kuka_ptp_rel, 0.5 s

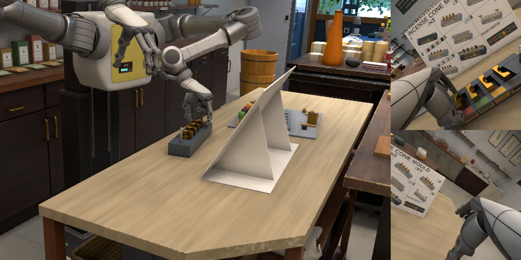R joints 92 103 -74 98 -81 67 -162, 561 -451 1144, 0 0 -100, 100 0 0, 104, tips 9 -10 133, 25 112 135, 6 113 135, -11 113 131. L joints 98 25 -96 131 61 -99 148, 479 -51 897, 2 0 -100, -94 -33 -2, 27, tips 14 -20 134, 16 -79 136, 7 -48 69, -11 -46 61. Torso joints 650. Base. Camera 1300 -1254 1337, -54 78 -31, 81 58 4

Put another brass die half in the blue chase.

L: PTP_REL {A1 2.27, A2 3.03, A3 2.83, A4 1.61, A5 3.06, A6 -0.01, A7 -2.36}
L: GRIP(28.3)
L: SET_thumb({thumb_x 0.5, thumb_y -2.0, thumb_z 0.0})
L: SET_middle({middle_x 0.0, middle_y 0.8, middle_z 7.1})
L: SET_ring({ring_x 0.1, ring_y 1.7, ring_z 6.0})
